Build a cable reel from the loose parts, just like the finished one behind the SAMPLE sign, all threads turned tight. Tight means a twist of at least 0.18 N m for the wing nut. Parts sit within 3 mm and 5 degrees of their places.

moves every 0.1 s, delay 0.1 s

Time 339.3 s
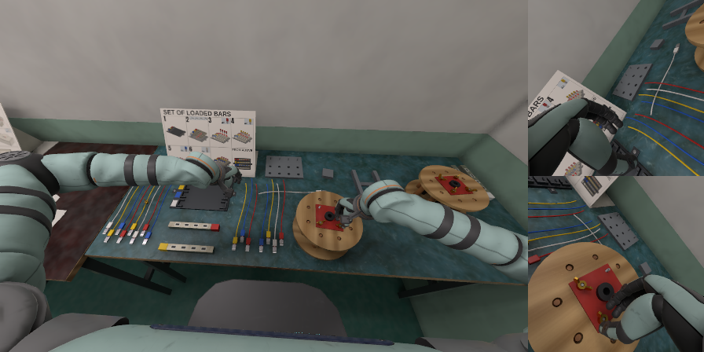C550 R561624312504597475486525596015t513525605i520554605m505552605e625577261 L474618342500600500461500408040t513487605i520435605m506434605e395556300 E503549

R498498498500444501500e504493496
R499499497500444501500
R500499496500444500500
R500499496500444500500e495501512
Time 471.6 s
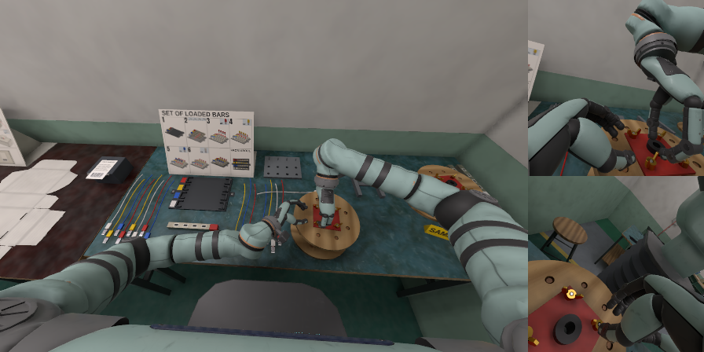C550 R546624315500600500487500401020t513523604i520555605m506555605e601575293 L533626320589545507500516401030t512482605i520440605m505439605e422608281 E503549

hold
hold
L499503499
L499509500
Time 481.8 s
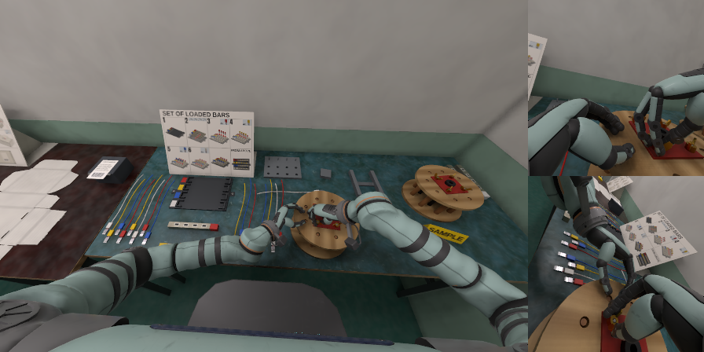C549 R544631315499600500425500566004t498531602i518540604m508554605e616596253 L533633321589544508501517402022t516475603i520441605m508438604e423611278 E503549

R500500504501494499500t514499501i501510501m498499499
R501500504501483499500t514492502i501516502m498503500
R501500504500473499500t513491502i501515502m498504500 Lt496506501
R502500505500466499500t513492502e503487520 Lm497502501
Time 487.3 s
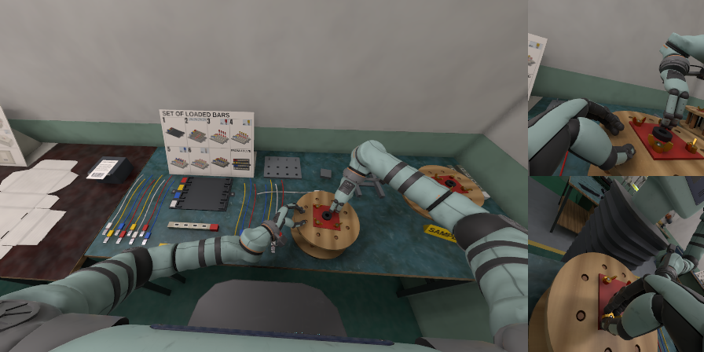C549 R564631329500600500426500433006t513530605i520546605m506552606e610580283 L533633321589544509501517402023t516476603i520440605m508439605e423611277 E503549

R499499500500532500500t502512496i499497499m499492496
R499500500500532501500t503512496m499491496
R499500500500530501500m499491496
R499499501500528500500t505512496
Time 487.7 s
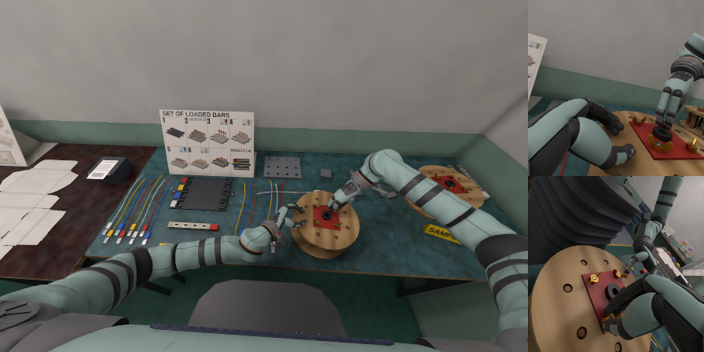C549 R564631329500600500403500475006t511530605i519545605m506552606e616583273 L533633321589544509501517402023t516475603i520440605m508439605e423611277 E503549

R499499501500521500500
R500499501500513500500
R500499502500507500500
Rt508512496i500499499
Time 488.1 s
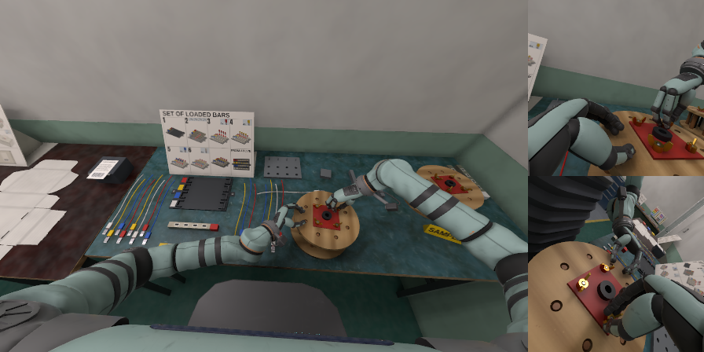C549 R563631329500600500400500507006t509530604i519544605m507552606e620583267 L533633321589544509501517402023t516475603i520440605m508439605e423611277 E503549

hold
hold
R500499501500503500500
R500499501500508500500
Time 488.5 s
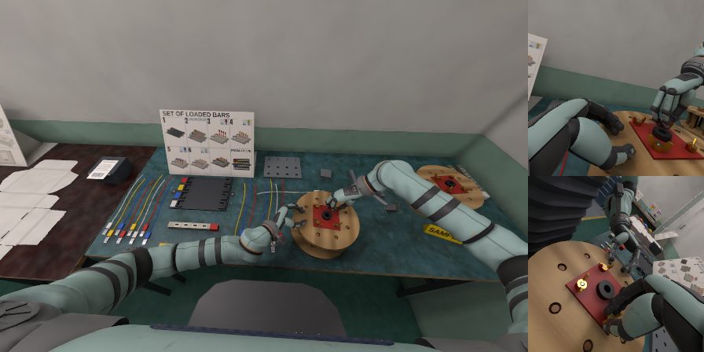C549 R563631329500600500400500509006t510530604i519544604m507552606e620583266 L533633321589544509501517402023t516475603i520440605m508439605e423611277 E503549

R499500501500516500500t509513496i500500501
R499500501501522500500
R499500501500526500500e504505483
R498500501500528500500
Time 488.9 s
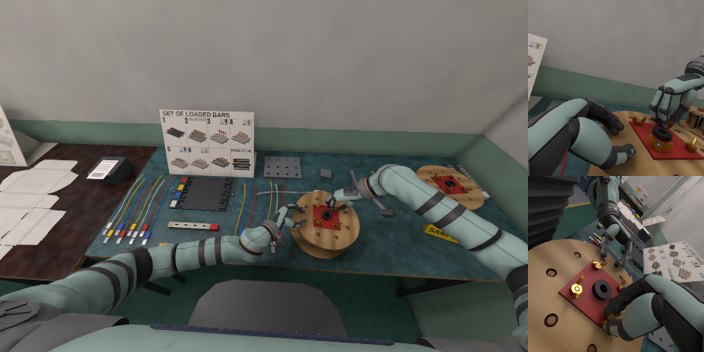C549 R563631329500600500405500530006t510529604i519544605m507552606e622583262 L533633321589544509501517402023t516475603i520440605m508439605e423611277 E503549

R498500501500528500500
R498500501500526501500
R498500501500519500500t506513496i500497498m498491497
R499500501500512500500
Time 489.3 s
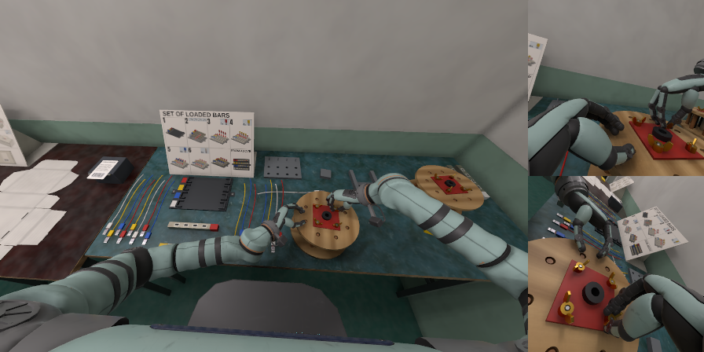C549 R562631329500600500424500565006t507529604i519544605m507553606e623585256 L533633321589544509501517402023t516475603i520440605m508439605e423611277 E503549

R499500501500506500500
hold
hold
R500500502500505499500
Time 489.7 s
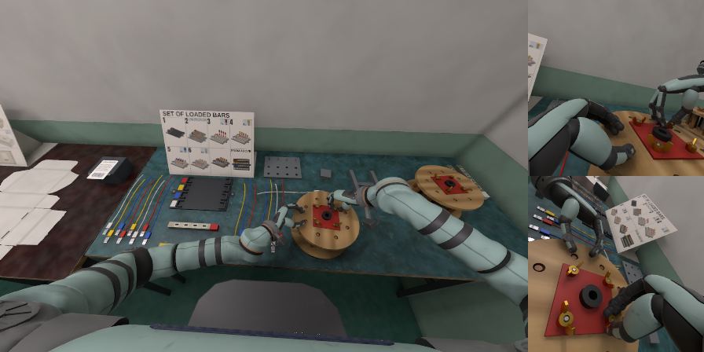C549 R562631328499600501432499573005t504529604i519541603m507553606e623586255 L533633321589544509501517402023t516475603i520440605m508439605e423611277 E503549

R500500502500512499500
R500500503499521500500
R500501503499529500500e489519496
R500501503500532499500
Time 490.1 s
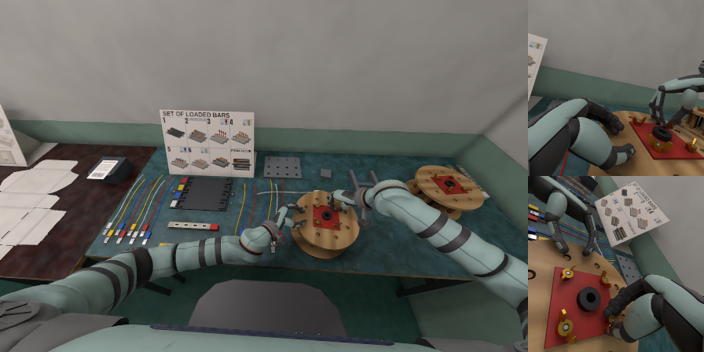C549 R562631329499600500445499583005t503529604i519541603m507553606e622589254 L533633321589544509501517402023t516475603i520440605m508439605e423611277 E503549

R500501504500531499500
R501501503499525499500
R501501502499517499500
L500507501
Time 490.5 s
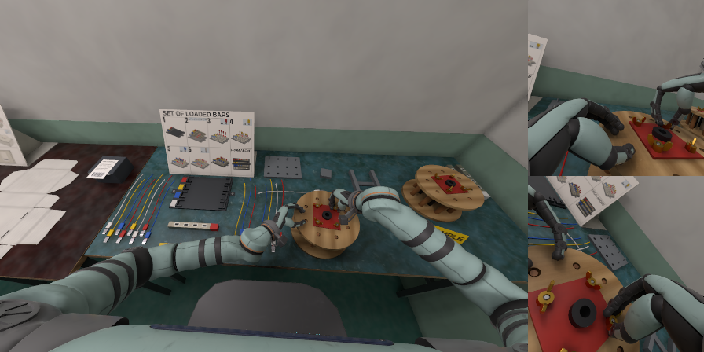C549 R561630329499600501484499599004t500530603i519541603m507553606e616597253 L533633321589544509501518402023t516475603i520440605m508439605e423611278 E503549

R502501502499503498500
hold
hold
R502501502499505499500
